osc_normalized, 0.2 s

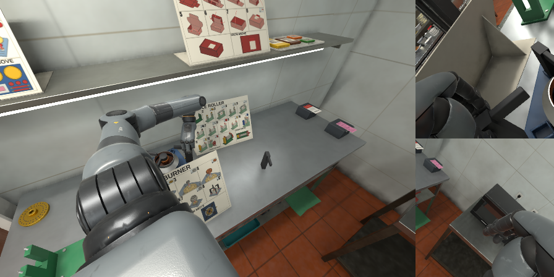R 510 -330 586, 0 0 -100, 100 0 0, 96, tips 17 -13 122, 29 106 123, 6 107 125, -18 107 121. L 339 575 186, 6 -4 -100, 62 79 0, 14, tips 16 -31 123, 25 -61 125, 6 -62 124, -13 -40 59. Base. Head 54 43. Camera 98 68 768, 43 60 -68, 81 -58 0

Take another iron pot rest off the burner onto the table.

[0.000, 0.000, 0.000, 0.000, 0.000, 0.000, -1.00, 0.000, 0.000, 0.000, 0.000, 0.000, 0.000, 0.000, 0.000, 0.000, 0.000, 0.000, 0.000, 0.248, -0.142, 0.007, 0.014, 0.024, 0.181, 1.00, 0.000, 0.000, 0.000, 0.000, 0.000, 0.000, 0.000, 0.000, 0.000, 0.000, 0.000, 0.000, 0.000, 0.000, 0.000, 0.000, 0.000]
